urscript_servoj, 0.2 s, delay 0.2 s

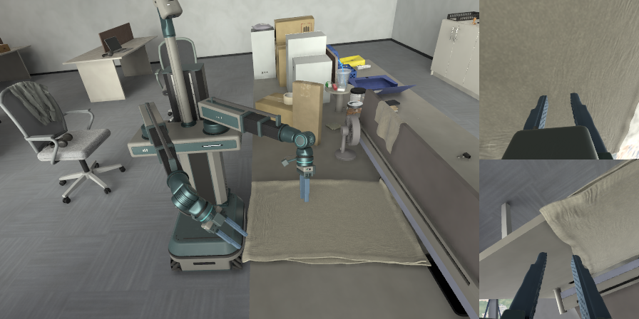R joints -26 191 186 37 -69 -33, 771 326 110, 8 66 -75, -80 49 35, 35. L joints 47 81 82 16 -78 54, 515 575 64, 34 -4 -94, 92 24 32, 32. Torso joints 550. Camera 1442 432 848, -84 -9 -53, -5 99 -10
servoj([-0.4500, 0.191, 0.186, 0.6437, -1.1971, -0.5737]) # right
rq_move(143) # right
servoj([0.8236, 0.081, 0.082, 0.2870, -1.3632, 0.9505]) # left
rq_move(152) # left
set_torso([0.550])

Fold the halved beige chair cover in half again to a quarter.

servoj([-0.4676, 0.199, 0.194, 0.6010, -1.2397, -0.7011]) # right
servoj([0.8451, 0.056, 0.057, 0.3367, -1.5682, 0.8832]) # left
rq_move(139) # left
